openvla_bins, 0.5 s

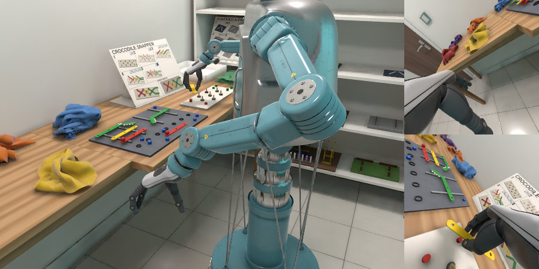R -43 -226 1688, 0 92 40, -100 3 -6, 14, tips 15 31 124, 24 59 126, 6 61 125. L -111 190 900, 0 91 41, 100 3 -6, 96, tips 15 12 123, 21 -106 124, 4 -106 125. Base. Camera 569, 0 -91 -41

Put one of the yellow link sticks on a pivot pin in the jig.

183 115 181 128 94 113 1 128 128 128 128 128 128 128 128 128 128 128 128 128 128 128 255 128 128 128 128 128 128 128 128 128 128 128 128
